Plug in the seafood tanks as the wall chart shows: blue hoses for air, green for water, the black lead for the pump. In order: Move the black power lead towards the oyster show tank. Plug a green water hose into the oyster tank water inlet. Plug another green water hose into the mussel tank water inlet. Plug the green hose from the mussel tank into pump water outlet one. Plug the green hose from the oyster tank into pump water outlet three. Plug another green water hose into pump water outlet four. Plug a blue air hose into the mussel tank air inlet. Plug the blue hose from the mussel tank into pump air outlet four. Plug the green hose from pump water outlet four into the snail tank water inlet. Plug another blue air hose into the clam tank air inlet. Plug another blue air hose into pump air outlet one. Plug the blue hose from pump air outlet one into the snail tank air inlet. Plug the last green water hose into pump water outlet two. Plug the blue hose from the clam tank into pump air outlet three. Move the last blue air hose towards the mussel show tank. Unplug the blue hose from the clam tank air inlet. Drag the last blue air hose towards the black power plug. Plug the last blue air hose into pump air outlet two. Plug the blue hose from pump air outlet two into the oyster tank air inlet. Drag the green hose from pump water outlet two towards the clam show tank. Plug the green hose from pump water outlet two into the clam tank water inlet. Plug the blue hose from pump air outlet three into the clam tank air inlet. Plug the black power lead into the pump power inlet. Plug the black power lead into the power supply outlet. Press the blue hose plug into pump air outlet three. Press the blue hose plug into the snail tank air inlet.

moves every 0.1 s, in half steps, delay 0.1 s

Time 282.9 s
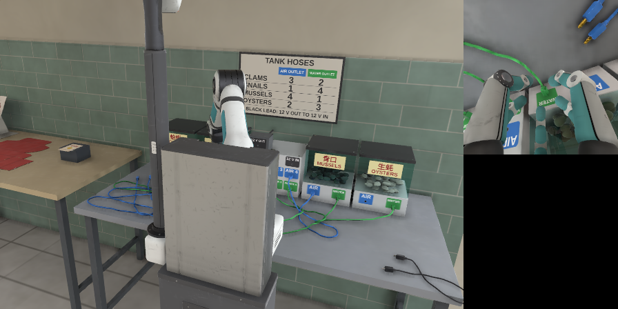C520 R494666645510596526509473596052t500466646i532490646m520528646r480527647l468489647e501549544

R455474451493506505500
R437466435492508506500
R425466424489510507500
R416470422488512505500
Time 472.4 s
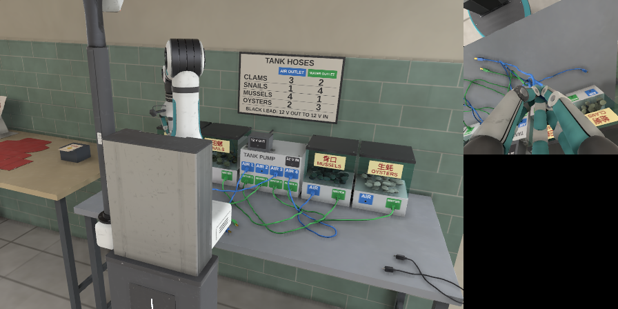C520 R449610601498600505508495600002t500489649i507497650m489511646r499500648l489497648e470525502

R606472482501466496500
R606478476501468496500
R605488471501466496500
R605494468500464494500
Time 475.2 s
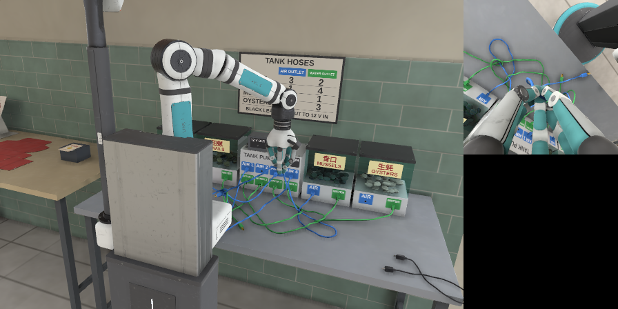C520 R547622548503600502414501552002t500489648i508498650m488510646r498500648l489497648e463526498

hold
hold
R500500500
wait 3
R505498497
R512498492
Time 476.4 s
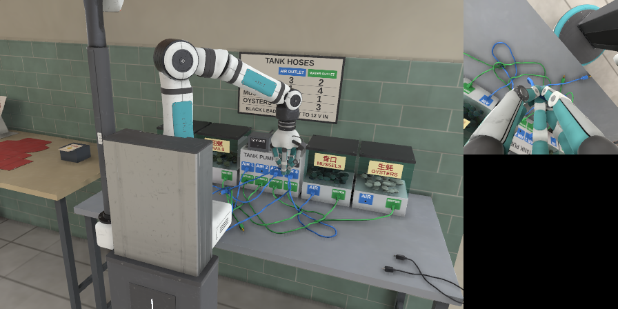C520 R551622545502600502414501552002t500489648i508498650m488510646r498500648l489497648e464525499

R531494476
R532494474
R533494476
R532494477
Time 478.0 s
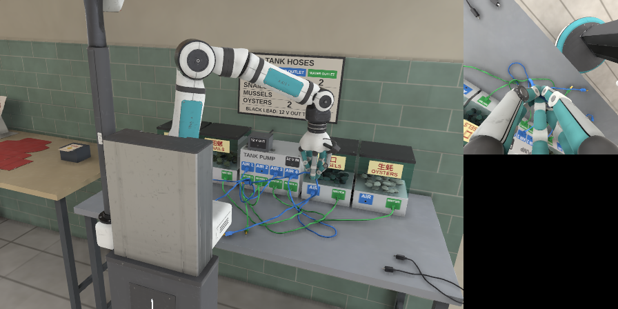C520 R572619529502600502414501552002t500489648i508498650m488510646r498500648l489497648e476525504

hold
hold
hold
hold
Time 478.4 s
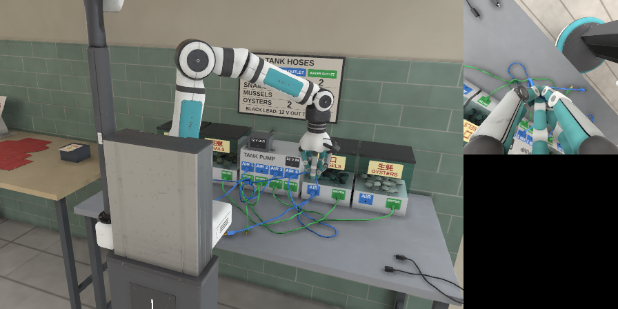C520 R572619529503600502414501552002t500489648i508498650m488510646r498500648l489497648e476525504

hold
hold
hold
R504496495
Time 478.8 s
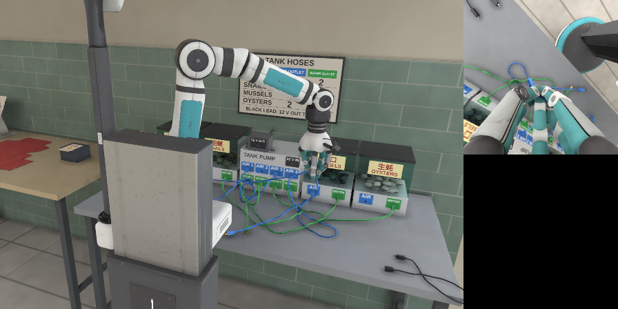C520 R572618529503600502414501552002t500489648i508498650m488510646r498500648l489497648e476525504

R508496491
R510494485
R514492480
R518492479
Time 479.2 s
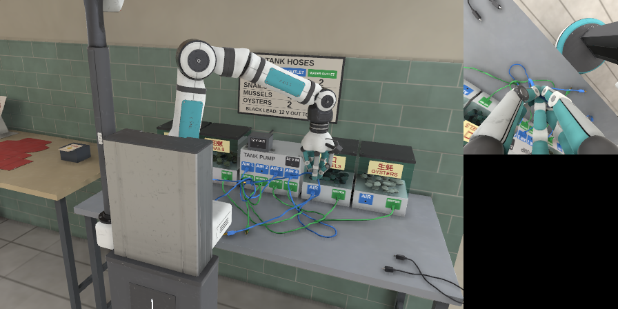C520 R573618527503600502414501552002t500489648i508498650m488510646r498500648l489497648e477525504

R518492479
R516492477
R518492476
R519492477
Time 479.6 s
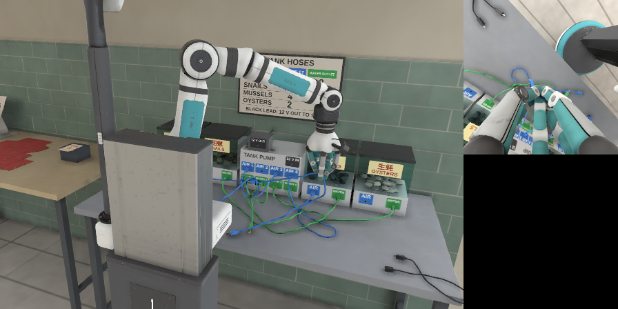C520 R577617523502600502414501552002t500489648i508498650m488510646r498500648l489497648e479526504

R519492477
R519490474
R519490474
R518490476
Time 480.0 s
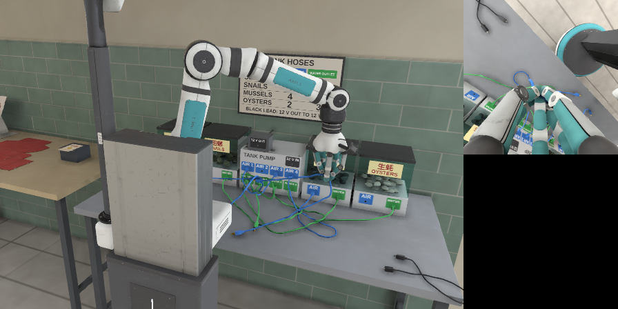C520 R581615518502600502414501552002t500489648i508499650m488510646r498500648l489497648e482526504

R518492479
R513492482
R510494485
hold
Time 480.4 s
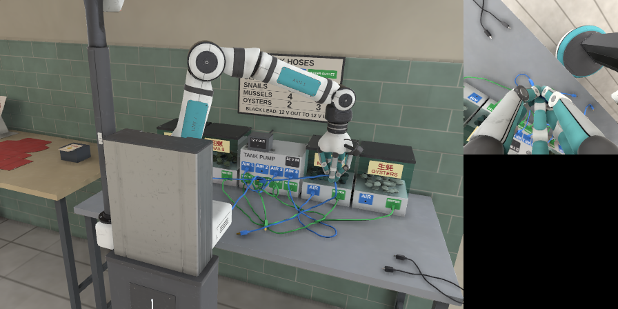C520 R583614515502600502414501552002t500490648i508499650m488510646r498500648l489497648e484526503

R504496495
hold
hold
hold
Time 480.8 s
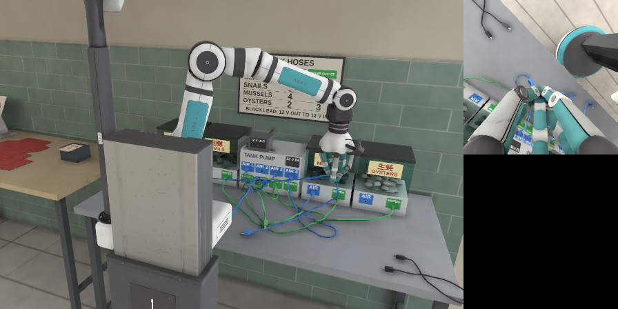C520 R584614514502600502414501552002t500489648i508499650m488510646r498500648l489497648e484526503

hold
hold
hold
hold
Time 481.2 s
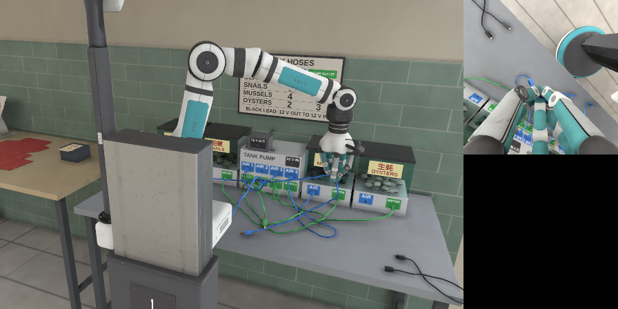C520 R584614514502600502414501552002t500489648i508499650m488510646r498500648l489497648e484526503

hold
R504496495
R506496492
R510496488
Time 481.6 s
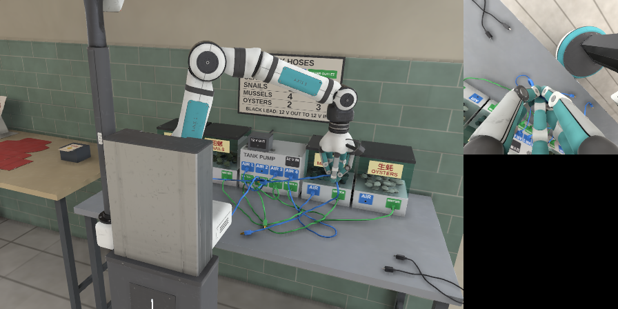C520 R584614514502600502414501552002t500489648i508499650m488510646r498500648l489497648e485526503

R514494483
R517494480
R518492479
R519492477
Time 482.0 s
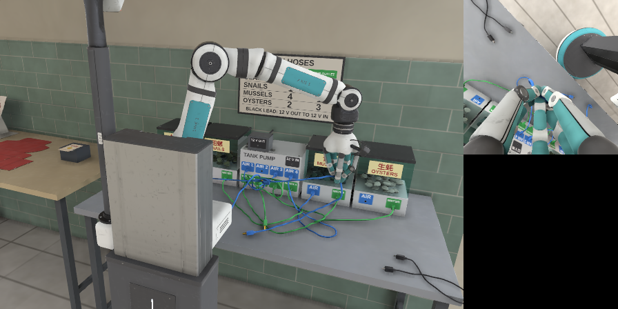C520 R587613511502600502414501552002t500490648i508499650m488510646r498500648l489497648e487527503

R519492477
R517496480
R514496483
R514496483
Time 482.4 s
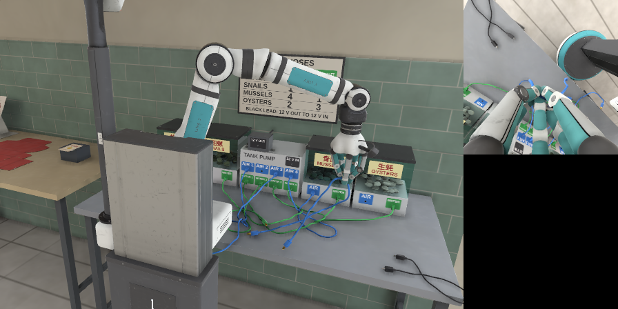C520 R591612506502600502414501552002t500489648i508499650m489510646r498500648l489497648e490527502

R515494482
R515494482
R513496485
R509496489
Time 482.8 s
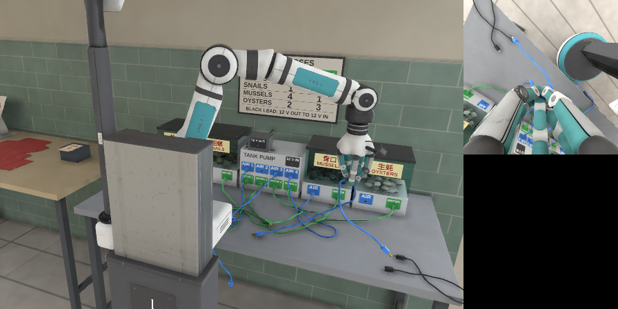C520 R595612502502600502414501552002t500489648i508499650m489510646r498500647l489497648e493528502

R505496494
hold
hold
hold
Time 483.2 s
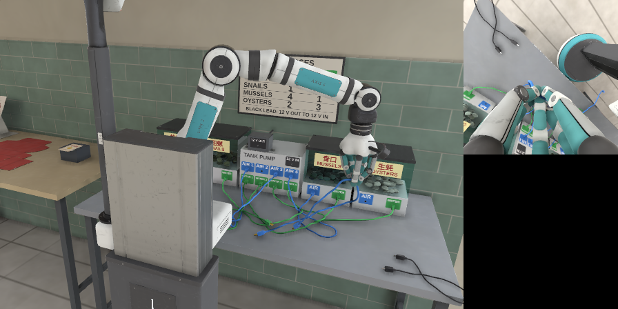C520 R596611501502600502414501552002t500489648i508499650m489510646r498500647l489497648e494529502

hold
hold
hold
R497498500
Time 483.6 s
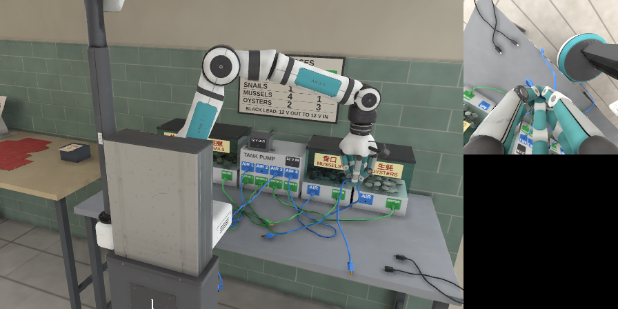C520 R596611501503600502414501552002t500489648i508499650m489510646r498500647l489497648e494529502

hold
hold
hold
hold
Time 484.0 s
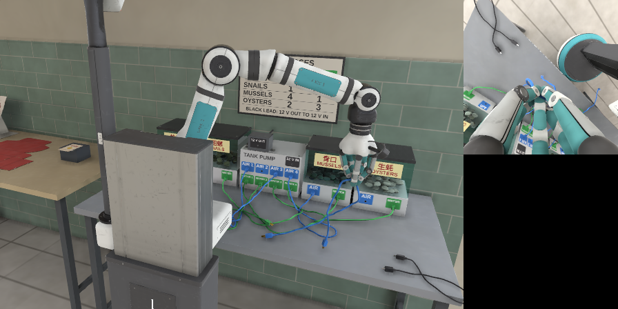C520 R596611501503600502414501552002t500489648i508499650m489510646r498500647l489497648e494529502

hold
hold
hold
hold
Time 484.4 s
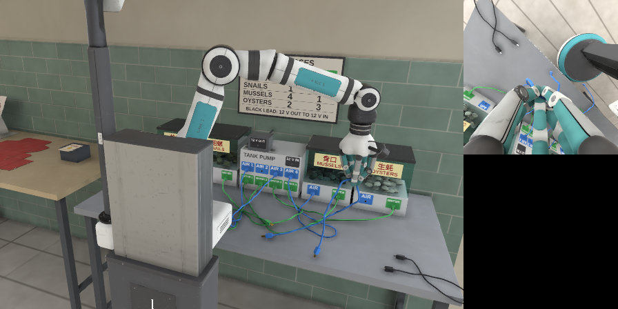C520 R596611501502600502414501552002t500489648i508499650m489510646r498500647l489497648e494529502

hold
hold
hold
hold
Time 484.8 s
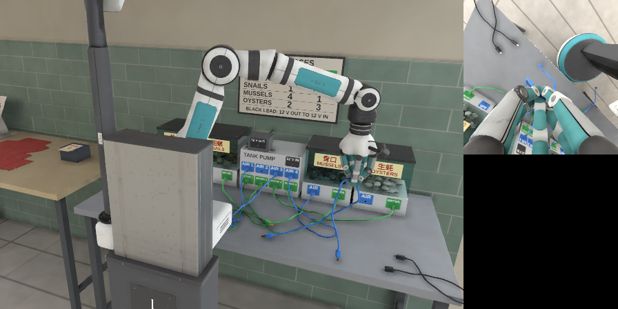C520 R596611501503600502414501552002t500489648i508499650m489510646r498500647l489497648e494529502

hold
hold
hold
hold
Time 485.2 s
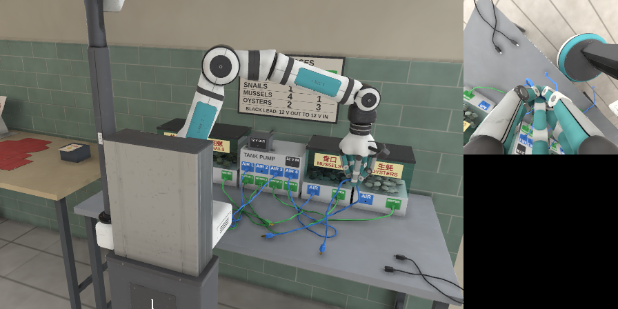C520 R596611501503600502414501552002t500489648i508499650m489510646r498500647l489497648e494529502

hold
hold
hold
hold
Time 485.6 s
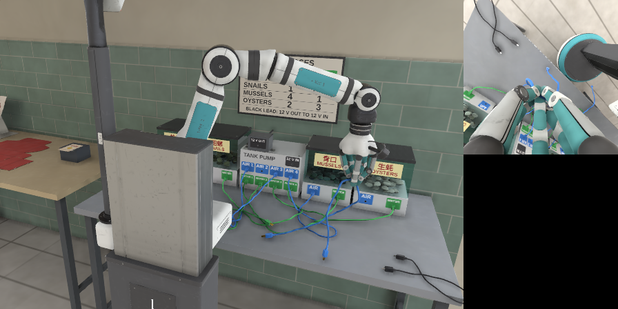C520 R596611501503600502414501552002t500489648i508499650m489510646r498500647l489497648e494529502

hold
hold
hold
hold
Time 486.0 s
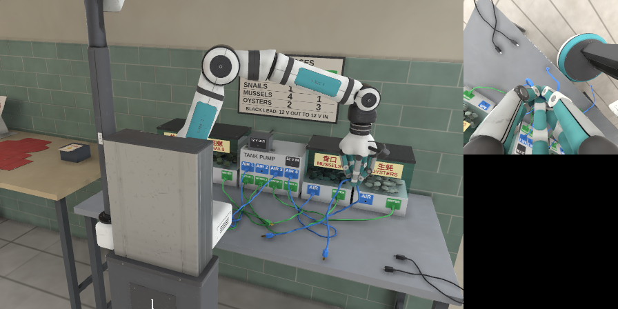C520 R596611501503600502414501552002t500489648i508499650m489510646r498500647l489497648e494529502

hold
hold
hold
hold
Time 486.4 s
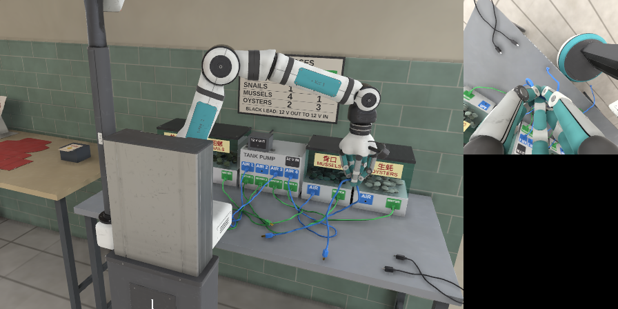C520 R596611501503600502414501552002t500489648i508499650m489510646r498500647l489497648e494529502

hold
hold
hold
R508504506501508498500
R518508515501518498500
